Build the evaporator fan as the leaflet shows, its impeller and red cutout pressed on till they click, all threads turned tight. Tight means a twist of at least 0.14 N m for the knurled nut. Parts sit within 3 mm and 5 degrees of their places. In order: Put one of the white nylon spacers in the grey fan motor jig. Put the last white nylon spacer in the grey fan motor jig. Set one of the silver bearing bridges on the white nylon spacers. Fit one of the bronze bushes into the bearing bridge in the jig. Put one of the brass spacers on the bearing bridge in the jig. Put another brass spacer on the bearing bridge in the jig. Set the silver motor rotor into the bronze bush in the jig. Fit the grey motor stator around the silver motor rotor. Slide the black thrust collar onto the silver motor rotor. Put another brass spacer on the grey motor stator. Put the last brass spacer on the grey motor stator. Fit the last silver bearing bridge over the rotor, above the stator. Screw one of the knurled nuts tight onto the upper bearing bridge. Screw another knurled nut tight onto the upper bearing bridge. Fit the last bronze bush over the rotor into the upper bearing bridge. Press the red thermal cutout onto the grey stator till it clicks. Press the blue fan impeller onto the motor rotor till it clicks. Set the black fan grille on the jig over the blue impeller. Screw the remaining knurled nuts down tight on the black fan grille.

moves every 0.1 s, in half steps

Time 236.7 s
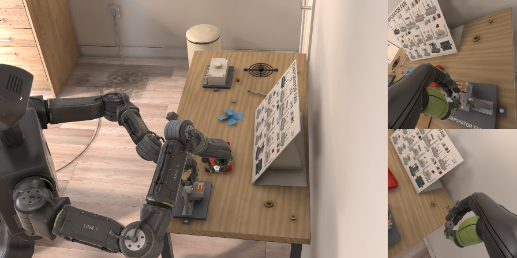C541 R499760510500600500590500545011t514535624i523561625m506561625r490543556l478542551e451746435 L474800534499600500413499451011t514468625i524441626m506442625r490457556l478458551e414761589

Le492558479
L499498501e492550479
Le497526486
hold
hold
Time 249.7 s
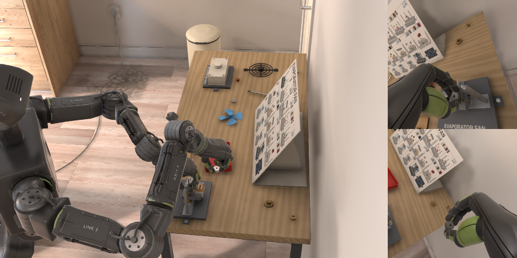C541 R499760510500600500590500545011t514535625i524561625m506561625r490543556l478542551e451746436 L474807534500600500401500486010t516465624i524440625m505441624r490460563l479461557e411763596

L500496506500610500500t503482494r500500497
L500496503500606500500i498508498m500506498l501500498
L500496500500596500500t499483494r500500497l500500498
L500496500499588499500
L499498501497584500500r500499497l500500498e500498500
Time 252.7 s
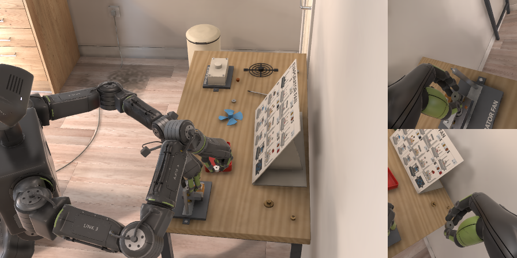C541 R499759510500600500590500545011t514535625i524561625m506561625r490543556l478542551e451747435 L474807534499600500425500566019t516470625i524435625m505437625r491460560l479461554e406762608

L497496503500412500500t499502499i499500500m501498500r500500504l500500504
L499496501500406500500t499494500i500505500m501504500r500499505l500500505
L497498500500398500500t499495500m501504500
L497498497500390497500t499495500i500506500m500505500
L497500497501386499500t500497499i499502499m500501499e536500414
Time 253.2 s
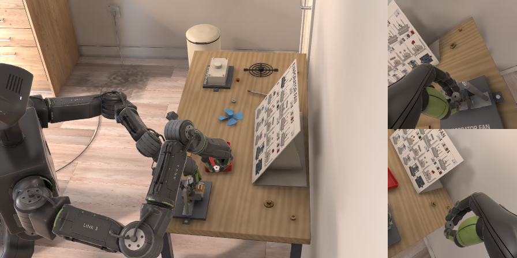C541 R499760510500600500590500545011t514535625i524561625m506561625r490543556l478542551e451746435 L474807534500600499402500479014t513468625i524439626m506440625r491459566l478461560e410765599

L496498499500434500500t502491497i499504498m500503498r500500499l501500498e523486448
L497498500501526501500t504484495i499506498m500505498r499500497
L499498504501590501500t504483495i499507498m500507497l501500497
L499496504500610500500r500500497e470492571
L500496503500608500500t501484495i499508498r500500497l501500498
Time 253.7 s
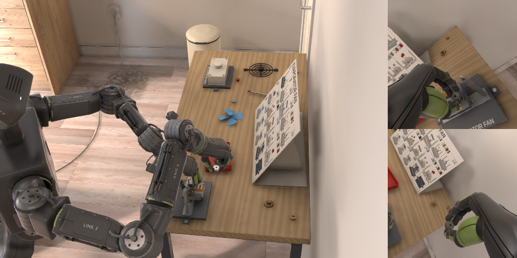C541 R499760510500600500590500545011t514535625i524561625m506561625r490543556l478542551e451746436 L474807534499600500401499513011t516466624i524439625m506441624r490460563l479461557e408763603

L499496501500596500500i499509497l500500498
L500496500499590499500i498509497r500500497l500500498
L497498500499584499500e500494503
L496498502499578499500r500499497l500499498
L496498502497552500500
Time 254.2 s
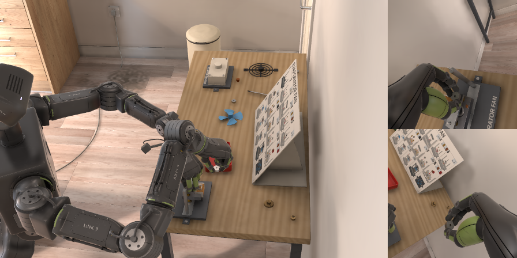C541 R499760510500600500590500545011t514535625i524561625m506561625r490543556l478542551e451747435 L475807534500600500446500584011t515466624i523439625m506441624r490459558l479460553e407762607

hold
L496498502500504500500t499487496i499507498m500504499r500499498l500499498
Lt498490496i499506498m500503499
Lt499492497i499505498m500502499
Lt500497499i500502499m500501499r500500501l500500501
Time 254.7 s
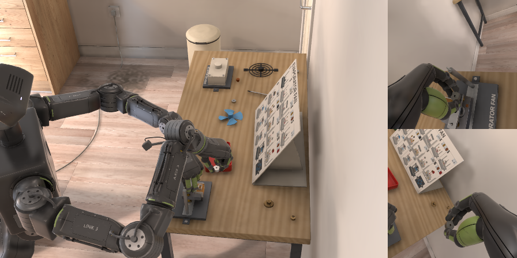C541 R499760510500600500590500545011t514535625i524561625m506561625r490543556l478542551e451746435 L474807534500600499449500586012t514466624i524439625m506440625r490458556l478459551e407763606

L496498502500498500500t501501500i500499500m500500499
L497498500500470500500t501503500i500497500m500498499
L497498500500438500500t501504500i500496500m500496500l500501501
L497496500500422500500e499494504
L497496500500416500500i500498500
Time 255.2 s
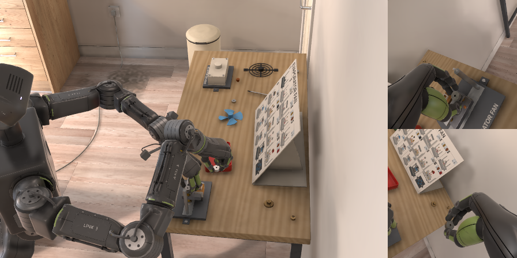C541 R499759510500600500590500545011t514535625i524561625m506561625r490543556l478542551e451746435 L474807534499600500417499555020t515471624i524434625m506436624r490458557l478460553e406761608

L496498499500410500500t500496500i500504500m500503501r500501509l501501507
L496498499500400500500m500503501e521512457
L499498499500390500500i500505500m500504500l501501505
L499498499500386500500t500499500i500505500m500501500
L496498499501420499500t501496499i499502499m500502499e527492435
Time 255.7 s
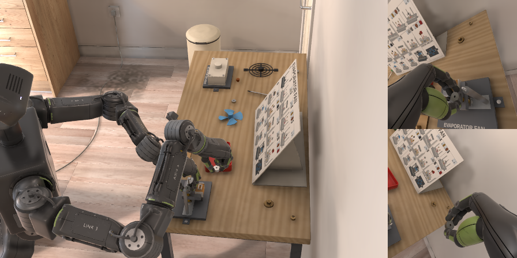C541 R499760510500600500590500545011t514535625i524561625m506561625r490543556l478542551e451746435 L474807533500600499406499466014t515468624i524440626m507438625r490459566l479461560e412764595

L496498502501508499500t502489497i499503498m499505498r500500497l500500498
L496498504500580500500t502487496i499505498m499507497l501500497e479486562
L497496506499608501500i499504499
L499496504500610500500t499488496i499505498r500500497l501499497e474484558
L500496503500598500500t498487496i499507498m500506498
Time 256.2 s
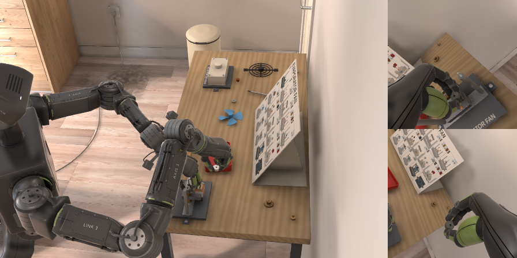C541 R499759510500600500590500545011t514535625i524561625m506561625r490543556l478542551e451746436 L474807534499600500407499537011t517465624i523439625m506440625r490459562l479460556e408760606

L500496500499588499500m500507497r500500497l500500498
L499496501499584499500t497487495i499508497r500500497l500500498
L497498503499582499500t498487496i499506498
L499498501497558500500t500494498i499503499m500503499r500499500
L499498501497526500500t501501500i500499500m500499500r500500502l500500501
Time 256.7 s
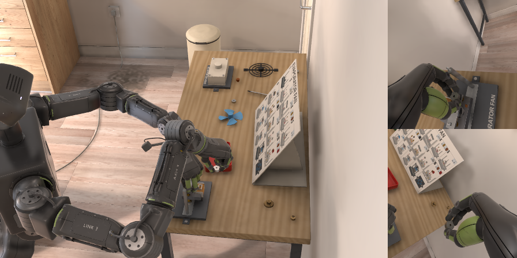C541 R499760510500600500590500545011t514535625i524561625m506561625r490543556l478542551e451746435 L474807534499600500449500586011t516466624i524440625m506440625r491459560l479460553e407762606

L499496501500482500500t501503500i500497500m500497500
L497496500500444500500t500504500i500496500m500496500
L497496500500422500500e495512506
L497498500500414500500
L497498500500408500500t498496501i500503501m501504501r499500505l500501505
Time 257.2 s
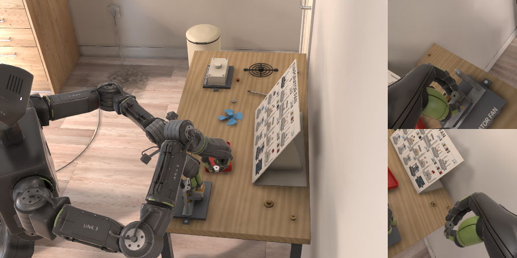C541 R499760510500600500590500545011t514535625i524561625m506561625r490543556l478542551e451747435 L474807534499600500410499543020t516470624i524436625m506436625r491460561l479460555e406763608

L497496500500402500500
L496498499500396500500t499496500i500504500m501505500
L497498497500390500500t500497499i500502499m500501499
L496500499501406499500t502490497i499505498m499504498r500500498l500499499e529500424
L497498500501488499500t503484495i499506498m499506497r500500497l501500497e505488491
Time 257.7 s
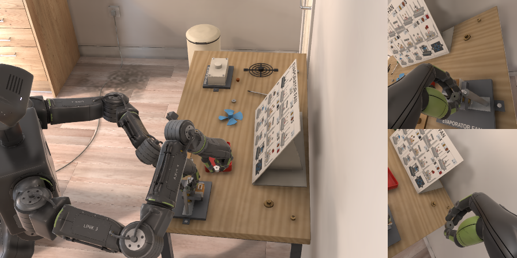C541 R499759510500600500590500545011t514535625i524561625m506561625r490543556l478542551e451746435 L474807533500600500408500461013t513467624i524439625m506439625r490460565l478461559e413764593

L499498501501570501500t504483494i499507498m499508497l501499497
L497498506501604501500t505482494i499507498r500500497
L499496504500608500500t502483494r500500497l501499498e471496561
L499496501499600499500i498508498l500500498
L500496500497592500500t498484495i498509497r500500497l500500498
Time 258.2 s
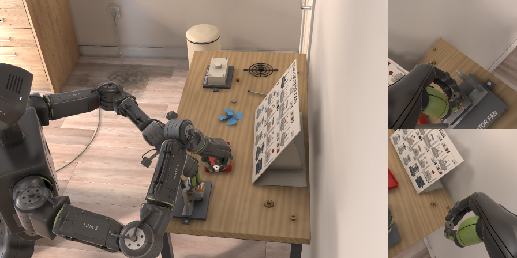C541 R499760510500600500590500545011t514535625i524561625m506561625r490543556l478542551e451746436 L474807534500600500412499547010t518465624i524439625m505442625r490460561l479460555e407762607

L499498499499586501500l500500498e496496507
L497498500499582499500
L497498500499566499500t499491497i499505499m500503499
L497498500499536499500t501499500i500500501m500501500r500500501l500500501
L497498500500496500500t501502500i500498500m500498500e503492500
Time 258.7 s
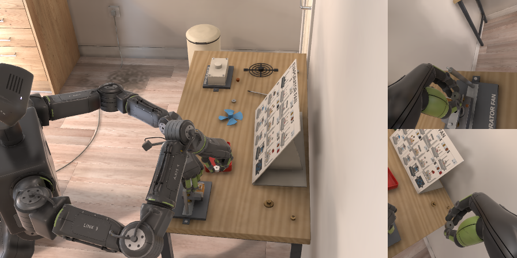C541 R499760510500600500590500545011t514535625i524561625m506561625r490543556l478542551e451746435 L474807534500600500448500586012t517467625i524439626m505442625r490460560l478460554e407763606

L497498500500456500500t501503500i500496500m500496500e496486513
L496498502500428500500t500505499i500494499m500493499r500500502l500500501e492512509
L497496503500416500500t499505499m501494500r500500503l500500502
L499496501500410500500t498495500i500505500m501503501r500500506l501501505e506512484
L499496499499400499500t498495500i500504500m501503501
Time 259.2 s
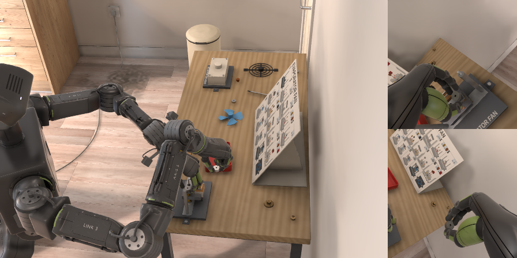C541 R499760510500600500590500545011t514535625i524561625m506561625r490543556l478542551e451746435 L474807534499600500405499531018t516469624i524436626m506437625r490460565l479461558e407763607

L497498497500392500500i500505500m500504500r500500503
L496498499501388499500i499501500
L496500499501396499500t501492498i499504499m500504499r500500498l500500499e533496417
L497498500500470500500t502486496i499507498m500506498r500500497l500500497
L499498501501558501500t503483494i499508497m500508496l501500497e485486546
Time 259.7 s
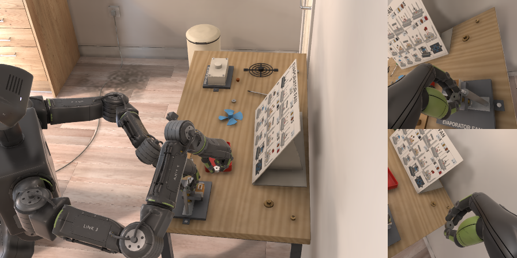C541 R499759509500600500590500545011t514535625i524561625m506561625r490543556l478542551e451746436 L474807533500600500407500464012t514467624i524440625m506439625r490460565l479461558e412764593

L497498506501600501500t502483494m500509496r500500497
L497496506500606500500i499506498r500500497l501499498
L500496503500602500500l500500498
L501496501499592499500t500485495r500500497l500500498
L499496501499586499500l500500498e495494512
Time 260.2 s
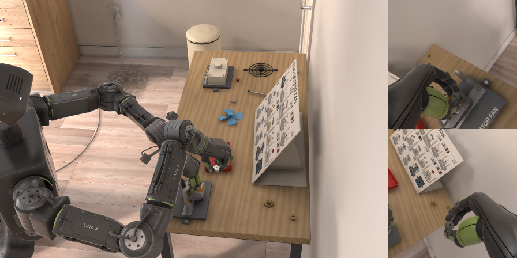C541 R499760510500600500590500545011t514535625i524561625m506561625r490543556l478542551e451746435 L474807534499600500419499558011t515466624i524440625m506440625r490460560l479461554e406763607

L499498501499584499500r500499497l500499498
L499498501499572499500t500490497i499504499m500505498r500500499l500500499
L497498503497542500500t500498500i500501500m500501500r500500501l500500501e508500488
L497498500499504501500t500502500i500499500m500499500
L497498500501462501500t500503500i500497500m500497500
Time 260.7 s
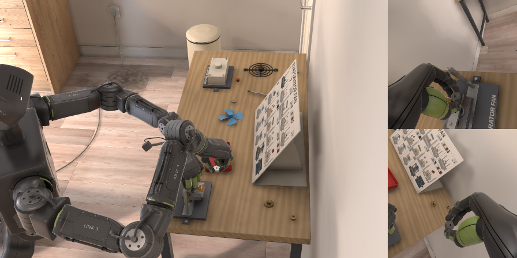C541 R499760510500600500590500545011t514535625i524561625m506561625r490543556l478542551e451747435 L475807534500600500444500583014t515468624i525439625m507439625r490460560l479460554e407762607

L497498500500432500500t500504500i500496500m500496500e493512507
L496496502500416500500m500497500e494530497
L499496501500410500500t500496500i499503500m500504500r500500506l500501506
L499496499499404499500
L496498499500396500500i499505500m500505500
